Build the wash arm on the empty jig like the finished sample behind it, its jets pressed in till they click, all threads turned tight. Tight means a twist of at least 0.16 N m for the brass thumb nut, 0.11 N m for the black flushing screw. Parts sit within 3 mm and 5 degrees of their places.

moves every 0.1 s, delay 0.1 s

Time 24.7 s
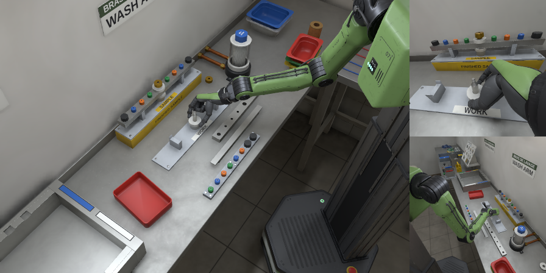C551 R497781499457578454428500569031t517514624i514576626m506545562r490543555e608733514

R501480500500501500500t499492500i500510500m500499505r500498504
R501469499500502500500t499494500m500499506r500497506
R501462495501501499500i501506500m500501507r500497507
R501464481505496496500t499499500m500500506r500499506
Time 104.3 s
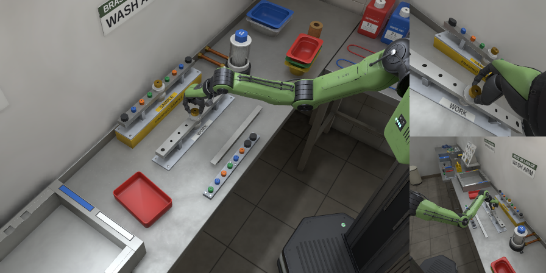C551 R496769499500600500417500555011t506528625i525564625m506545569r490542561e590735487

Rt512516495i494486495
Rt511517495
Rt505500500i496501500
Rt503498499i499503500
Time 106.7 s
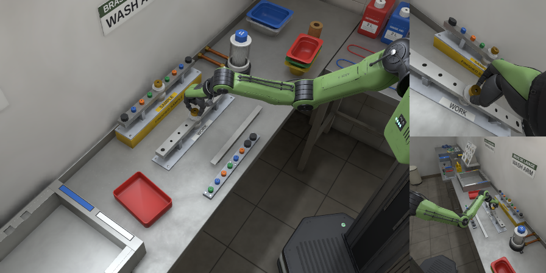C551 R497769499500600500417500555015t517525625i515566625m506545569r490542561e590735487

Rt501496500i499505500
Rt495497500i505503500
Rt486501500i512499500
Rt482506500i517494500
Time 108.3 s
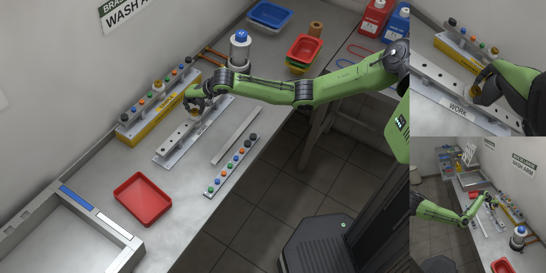C551 R496769499500600500417500555013t509526625i521565625m506545569r490542561e590735487

Rt510517495
Rt504500500i497501500
Rt502497500i499504501
Rt501496499i499505500
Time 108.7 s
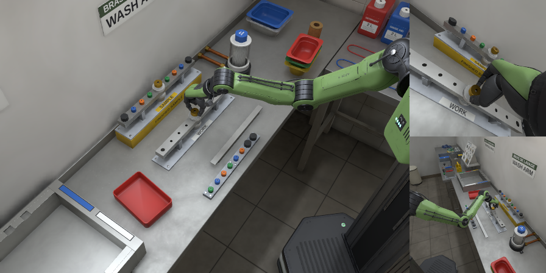C551 R497769499500600500417500555016t517524625i515567625m507545569r490542561e590735487

Rt497497500i502504500
Rt489499500i509501500
Rt483504500i516496500
Rt483508500i517492500
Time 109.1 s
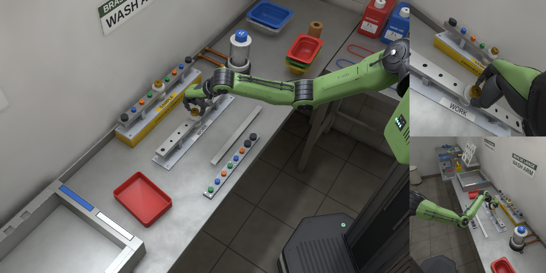C551 R496769499500600500417500555021t511521625i520571626m506545569r490542561e590735487

Rt491510500i510491499
Rt501512499i500489498
Rt509515499i492486497
Rt511515498i491485496
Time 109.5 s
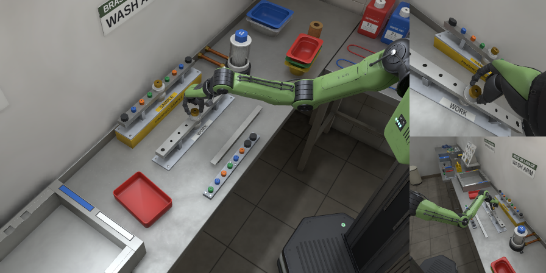C551 R497769499500600500417500555005t499532624i532560625m506545569r490542561e590735487

Rt513509499i493489496
Rt514509499i493489496
Rt514509498i492489495
Rt514511497i492489495
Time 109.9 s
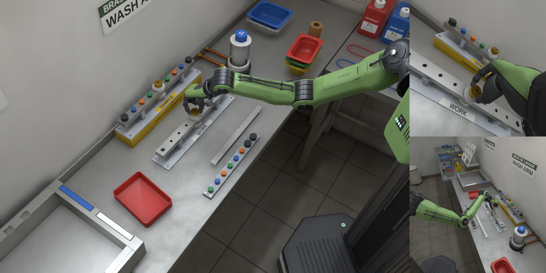C551 R496769499500600500417500555007t503530625i529561626m506545569r490542561e590735487

Rt514512496i492488495
Rt514514496i492487495
Rt513515495i493486495
Rt511516495
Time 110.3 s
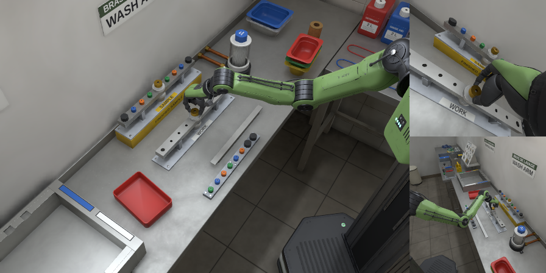C551 R496769499500600500417500555014t511526625i520565626m506545569r490542561e590735487

Rt509517495
Rt503499500i498503500
Rt502496500i499506500
Rt499496500
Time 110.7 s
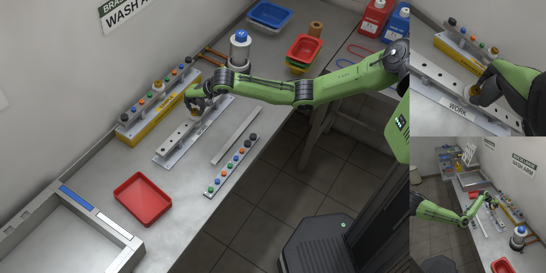C551 R497769499500600500417500555017t517524625i515567625m506545569r490542561e590735487

Rt493498500i506503500
R500500500t485502500i513498500
Rt482507500i517493500
Rt487509500i513491500
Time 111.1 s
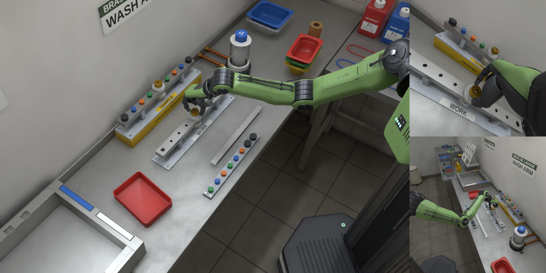C551 R496769499500600500417500555020t507522625i524570626m506545569r490542561e590735487

Rt497511499i504490499
Rt506514499i495487497
Rt511515498i491485496
Rt513509499i492488496
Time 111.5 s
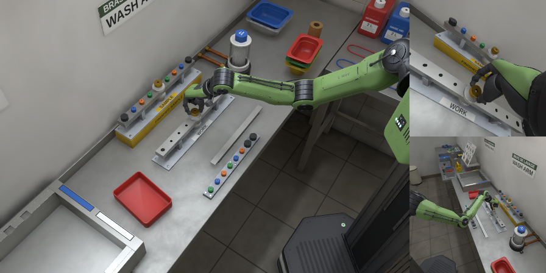C551 R497769499500600500417500555004t500533625i532560625m506545569r490542561e590735487

R500500500i493489496
Rt513509498i492489495
Rt513511497i492489495
Rt514512497i492488495
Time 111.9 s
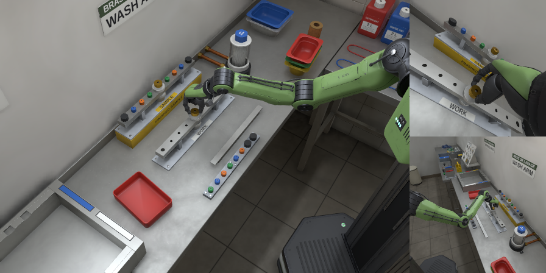C551 R496769499500600500417500555009t504530625i528562625m506545569r490542561e590735487

Rt514513496i493488495
Rt513514495i493487495
Rt512516495i494486495
Rt510517495
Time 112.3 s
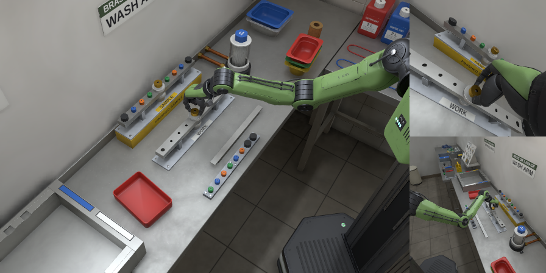C551 R497769499500600500417500555014t513526625i519566625m506545569r490542561e590735487

Rt504500500i498501500
Rt502497499i499505500
Rt501496499
Rt496497500i503503500
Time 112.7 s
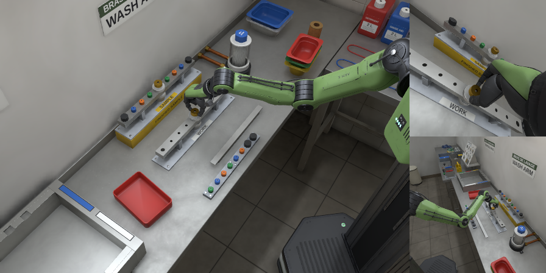C551 R497769499500600500417500555018t517523624i515569625m507545569r490542561e590735487

Rt488500500i511500500
Rt482505500i516495500
Rt483508500i516492500
Rt492510500i508491500
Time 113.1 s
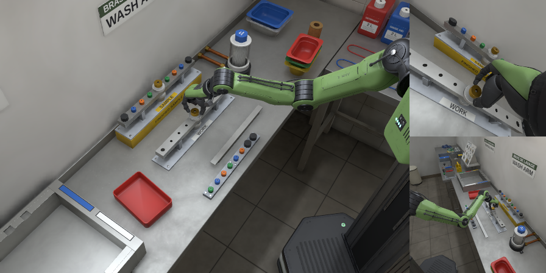C551 R497769499500600500417500555017t503524624i528568625m506545569r490542561e590735487

Rt503512500i498488498
Rt511515499i492485496
Rt514510499i492488496
hold
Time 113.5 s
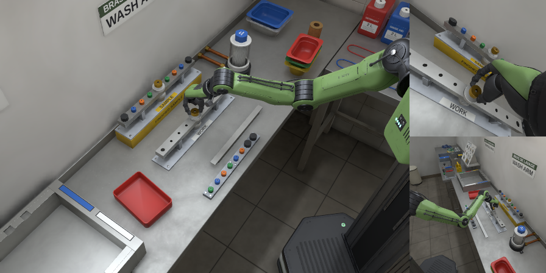C551 R497769499500600500417500555004t500533625i531559625m506545569r490542561e590735487

Rt513509499i492489496
Rt513510497i492489495
Rt513511497i491489495
Rt513513496i492488495
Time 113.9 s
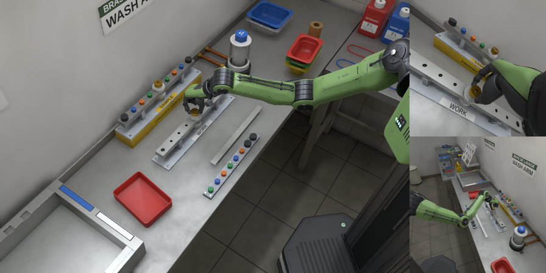C551 R496769499500600500417500555010t505529625i527563626m506545569r490542561e590735487

Rt513514496i493487495
Rt512516495i495486495
Rt511517495i497485495
Rt505500499i497501500
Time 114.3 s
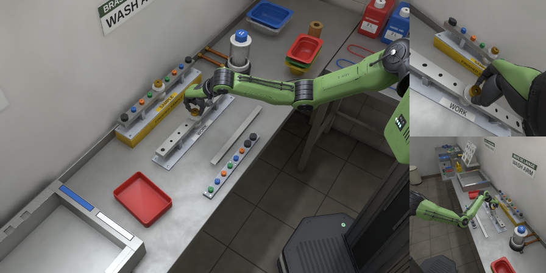C551 R497769499500600500417500555014t514526625i517566625m506545569r490542561e590735487

Rt503498499i498503500
Rt502496499i499505500
Rt499497500i501504500
Rt491499500i507502500
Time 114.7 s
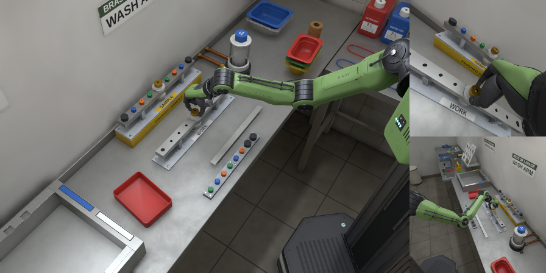C551 R497769499500600500417500555020t518522624i515570625m506545569r490542561e590735487

Rt483503500i514497500
Rt482508500i517493500
Rt488509500i511491499
Rt499511500i502489499
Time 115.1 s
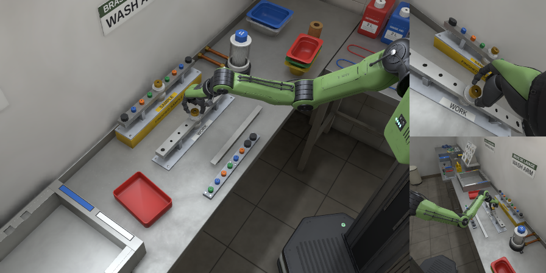C551 R497769499500600500417500555015t500526624i531567626m506545569r490542561e590735487

Rt508514499i494486497
Rt511515498i491485496
Rt513509499i493489496
Ri492489496
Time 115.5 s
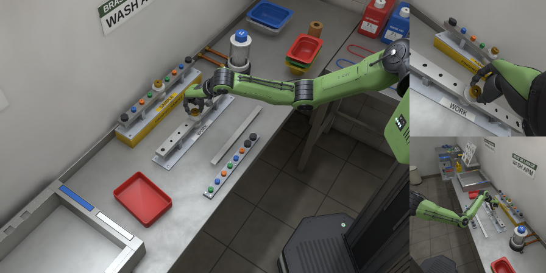C551 R497769499500600500417500555004t500533624i531560625m506545569r490542561e590735487

Rt514509498
Rt514510497i492489495
Rt514512496i492488494
Rt514513496i492488495
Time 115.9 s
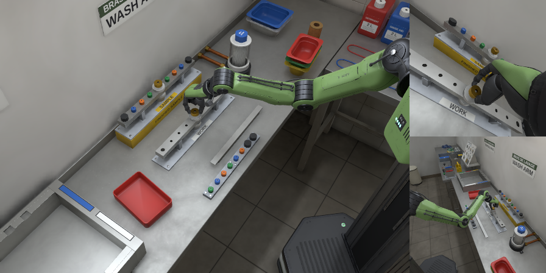C551 R496769499500600500417500555010t505528625i526563626m506545569r490542561e590735487

Rt513515496i493487495
Rt511516495i495486495
Rt510517495i498485496
Rt504499499i498502500
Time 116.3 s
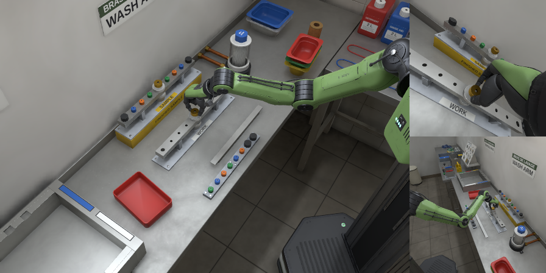C551 R497769499500600500417500555015t515526625i516566625m506545569r490542561e590735487

Rt502496499i499505500
Rt500495500i499505500
Rt494497500i504503500
R500500500t486501500i512499500
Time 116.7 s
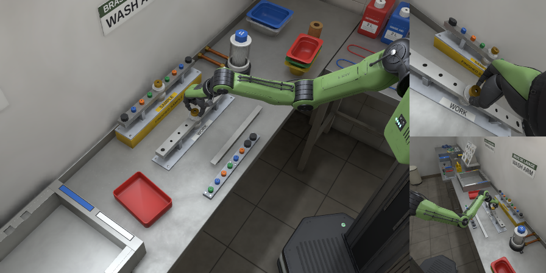C551 R496769499500600500417500555021t518522624i515571625m506545569r490542561e590735487

Rt482506500i517494500
Rt484509500i514492500
Rt494510500i505490499
Rt505513500i497487498
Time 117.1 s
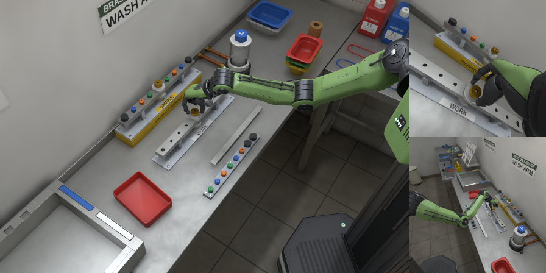C551 R496769499500600500417500555012t498527625i533565626m506545569r490542561e590735487

Rt512515499i492485496
Rt514510499
Ri493489496
Rt513509498i492489495
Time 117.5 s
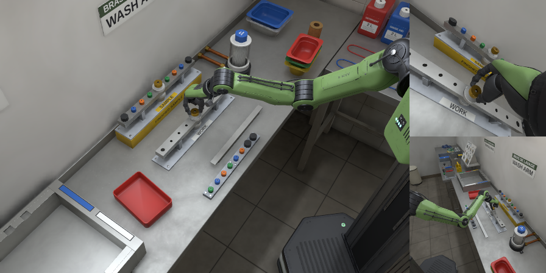C551 R497769499500600500417500555005t501532625i531560625m506545569r490542561e590735487

Rt513510497i491489495
Rt513511497i491489495
Rt513513496i492488495
Rt513515496i493487495
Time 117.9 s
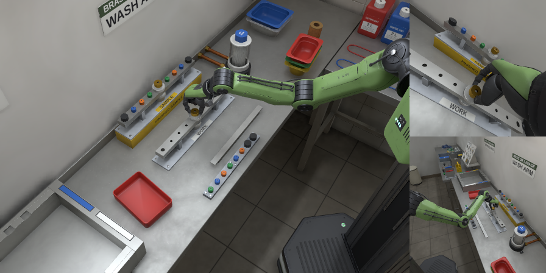C551 R496769499500600500417500555012t507527625i524564626m506545569r490542561e590735487

Rt512516495
Rt510517495
Rt504500499i498501500
Rt503497499i498504500
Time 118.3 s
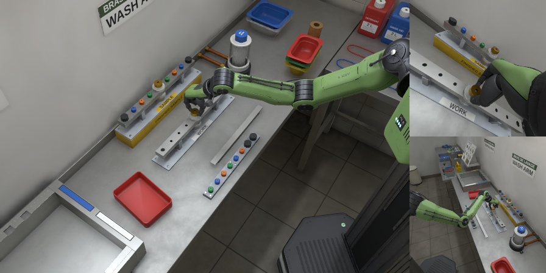C551 R497769499501600500417500555015t516525625i516566625m506545569r490542561e590735487

Rt502496499i498505500
Rt498497500i502504500
R500500500t489499500i509501500
Rt483504500i516496500
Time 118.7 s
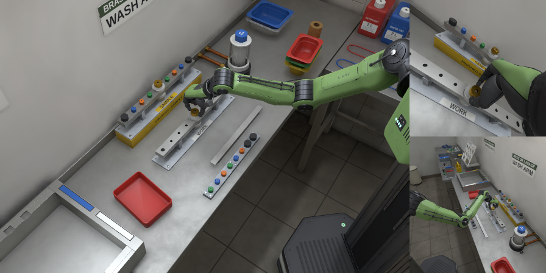C551 R496769499500600500417500555021t516521624i516571625m506545569r490542561e590735487

Rt482508500i516492500
Rt490510500i509491499
Rt501512500i500489498
Rt510515499i493486497
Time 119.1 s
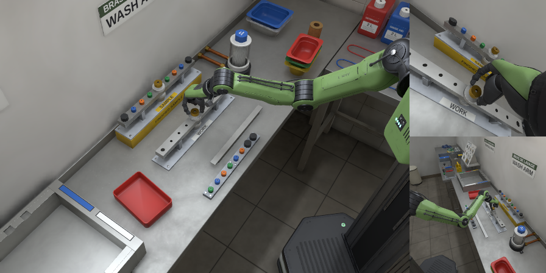C551 R496769499500600500417500555009t497529624i533563625m506545569r490542561e590735487

Rt512514498i492485496
Rt513509499i493489496
Ri492489496
Rt514509498
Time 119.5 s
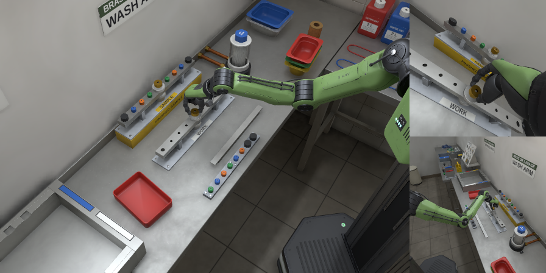C551 R497769499500600500417500555005t501532624i531560625m506545569r490542561e590735487

Rt514510497i492489495
Rt514512496i492488495
Rt515513496i492488495
Ri493486495
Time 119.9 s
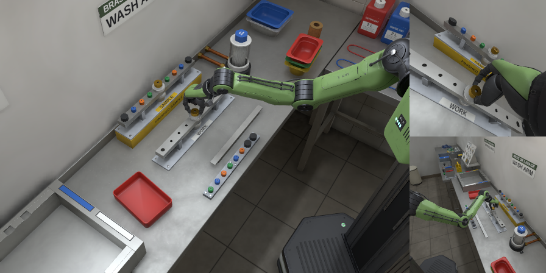C551 R496769499500600500417500555012t508527625i523564626m506545569r490542561e590735487

Rt512516495
hold
Rt506499500i498503500
Rt505496500i498506500
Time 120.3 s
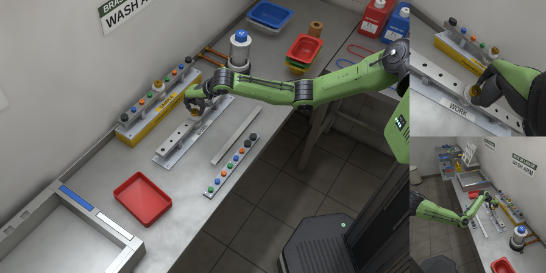C551 R496769499500600500417500555015t513525624i516565625m506545569r490542561e590735487

Rt504496500
Rt494498500i505502500
Rt485502500i513498500
Rt481507500i517493500
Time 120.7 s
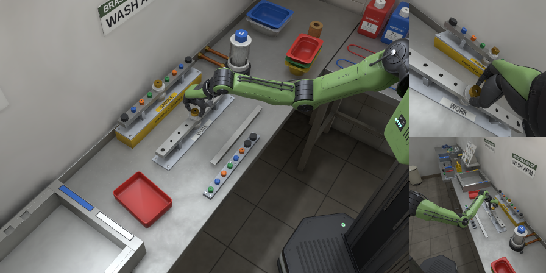C551 R496769498500600500417500555021t513521625i518571625m506545569r490542561e590735487

Rt486509500i513492500
Rt497511500i504490499
Rt507514499i495487497
Rt512515498i491485496
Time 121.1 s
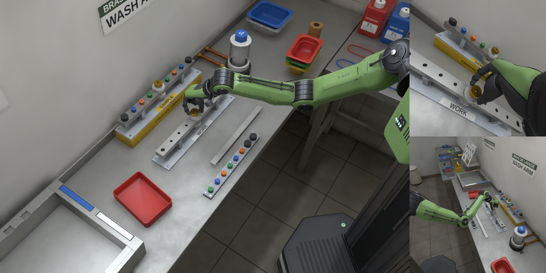C551 R497769499500600500417500555006t498531625i532561625m506545569r490542561e590735487

Rt514509499i493488496
Ri493489496
Rt513509498
Rt514510497i492489495
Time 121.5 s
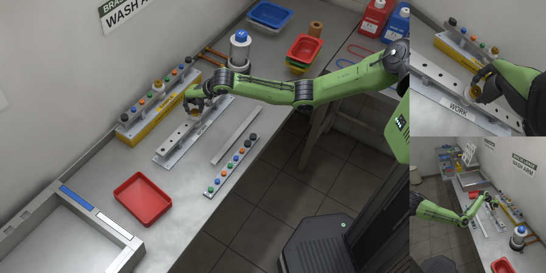C551 R496769499500600500417500555006t501531625i529560625m506545569r490542561e590735487

Rt516511497i492489495
Rt517511497i492489495
Rt518513496i493488495
Rt518514496i494487495
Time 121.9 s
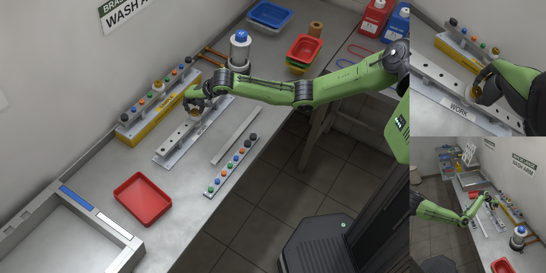C551 R496769498500600500416500555010t503529624i523563625m506545569r490542561e590735487

Ri495486496
Rt513513497i498488496
Rt512505500i498496499
Rt512496501i498504500
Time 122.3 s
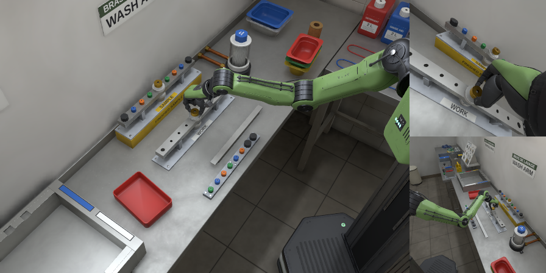C551 R496769498500600500416500555013t506526623i517565625m506545569r490542561e590735487

Rt511495501i497506500
hold
R500500501500501500500
R500500500t499499500i500501500
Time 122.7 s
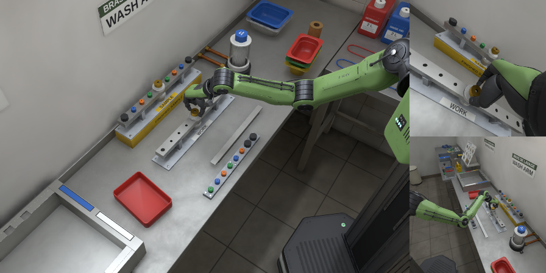C551 R497769499500600500417500555021t517522625i514571625m506545569r490542561e590735487

Ri501500500
Rt499500500m500500501
Rt499500500i501501500m500500502r500498504
Ri500501500r500499504
Rt499505500i500495500m500499504r500499504
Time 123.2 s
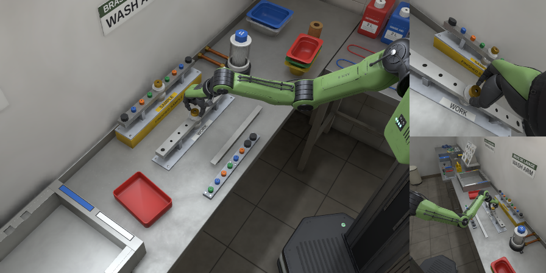C551 R497769499500600500417500556022t516521625i515572625m507545571r490541563e590735487

Rt499506500
Ri500495500
R500500500t500500499i500494500
Rt500506499i500494499
Rt501514496i502487496m500500498r500500498
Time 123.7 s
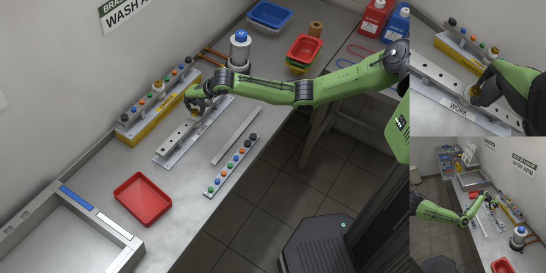C551 R497769499500600500417500556017t515524625i515567626m507543574r490541566e590735487

Rt502523494i503481493m500500497r500500497
Rt502523493i503480493m500500497
Ri503480493m500500497r500500497
R500500500498503502500m500500497r500500497
R500500500496507503500m500500497
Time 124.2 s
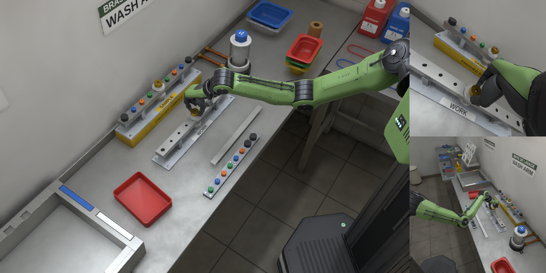C551 R497769499500600500417500556014t516526624i515566625m507544571r490541563e590735487

R501500501495509504500m500500497r500500497
R501500501495509504500
R501500501495509504500m500500497r500501497
R501500501495509505500
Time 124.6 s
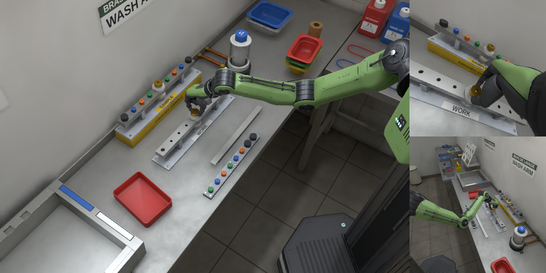C551 R497769499495600494424500565014t514526624i516566625m507544567r490541559e591736488

R501500501495508505500t505522494m500500497r500501498
R502500501495508505500
R502500501495508506500
R502500501495508506500t508521494m500501499r500501499
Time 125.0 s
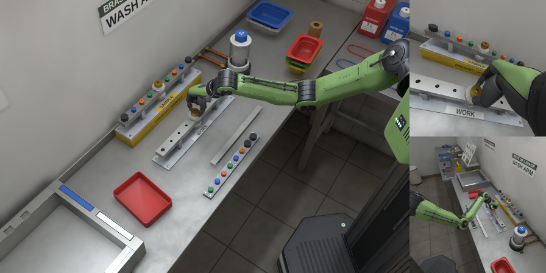C551 R497769498486598487433500574013t511526624i516566625m507544564r490542557e593737489

R502500501495508506500
R502500501496507505500t510521494
R502500501498504503500
R501500501t512521494
